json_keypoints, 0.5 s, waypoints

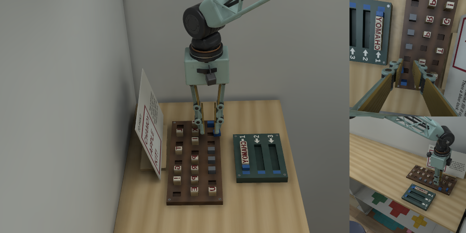R 697 646 957, -2 -2 -100, 0 100 -2, 29. Base. Camera -440 648 1850, 80 7 -60, 4 -100 -6
{"arm": {"points": [700.1, 648.2, 1076.8, 697.3, 621.8, 957.2, 697.4, 670.9, 956.4]}, "base": [0.0, 0.0, 0.000]}

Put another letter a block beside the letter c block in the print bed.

{"arm": {"points": [761.7, 690.0, 1067.6, 760.7, 665.2, 947.7, 760.8, 714.3, 947.6]}, "base": [-0.2, 0.1, 0.000]}
